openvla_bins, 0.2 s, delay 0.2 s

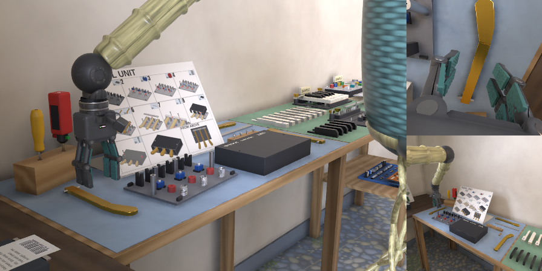R -238 90 1089, 1 97 25, -69 18 -70, 60. Camera 432, 0 -97 -26

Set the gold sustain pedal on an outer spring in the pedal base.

128 130 128 128 128 128 136
